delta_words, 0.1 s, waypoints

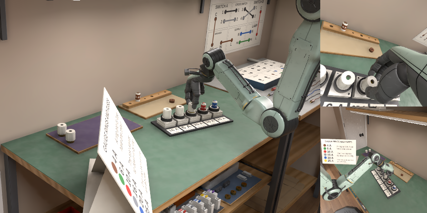R 188 637 1605, -1 100 0, -21 0 98, 25, tips 19 33 148, 31 77 150, 8 77 150, -13 52 68. Base. Camera 723, 3 38 92, 100 -8 0

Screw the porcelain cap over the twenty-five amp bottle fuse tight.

R away 1 cw 32 close 14t503517496i499492498m500492497r500500500 B500500500
